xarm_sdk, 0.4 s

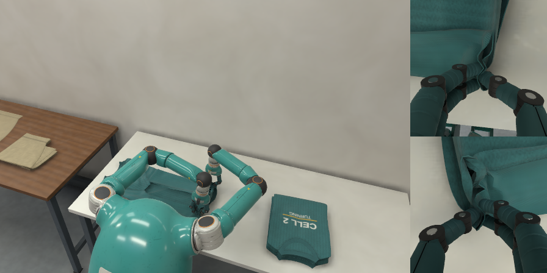R 555 -106 58, 0 1 -100, 10 100 1, 0, tips 0 -7 146, 12 8 147, -12 10 147. L 350 -97 58, 1 12 -99, -5 -99 -12, 0, tips 0 10 145, 12 -4 147, -12 -4 146. Base. Camera -655 -458 1319, 76 25 -60, 33 -94 2
right.set_servo_cartesian([554.7, -105.6, 57.6, 179.4, 0.1, 174.4])
right.set_gripper_position(0)
right.move_thumb(0.0, -6.7, 146.4)
right.move_index(11.5, 8.4, 147.0)
right.move_middle(-11.5, 9.6, 147.1)
left.set_servo_cartesian([349.9, -97.3, 58.5, -173.4, -0.3, -2.9])
left.set_gripper_position(0)
left.move_thumb(0.0, 9.7, 144.9)
left.move_index(11.5, -4.4, 146.5)
left.move_middle(-11.5, -4.4, 146.0)
base.move(0.0, 0.0, 0.0)

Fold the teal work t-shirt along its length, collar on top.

right.set_servo_cartesian([556.9, -69.6, 94.2, 178.3, 0.0, 174.5])
right.move_thumb(0.0, 10.9, 137.6)
right.move_index(11.5, -3.8, 142.1)
right.move_middle(-11.5, -4.0, 141.0)
left.set_servo_cartesian([352.9, -60.2, 95.3, -175.8, -0.4, -3.4])
left.move_thumb(0.0, -4.2, 137.8)
left.move_index(11.5, 8.2, 140.2)
left.move_middle(-11.5, 6.3, 140.8)
base.move(-0.1, 0.0, 0.0)
